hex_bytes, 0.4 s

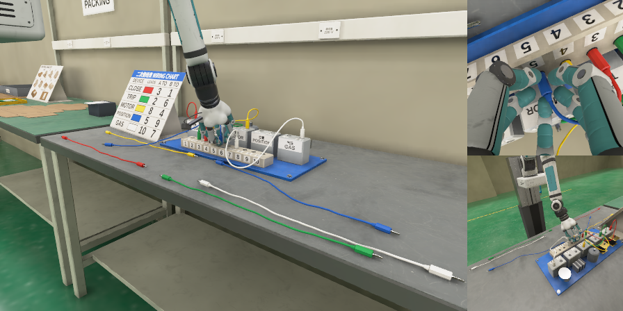R -37 235 985, 20 83 52, 31 -55 77, 23, tips 0 -21 147, 19 -6 146, 11 14 146, -12 16 146, -19 -6 146. Camera 302, 0 29 96, 100 -2 0

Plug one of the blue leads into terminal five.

80A8326B88117FF810BDC8007CA7F18317F98018418688077DC8358007BF7EB809
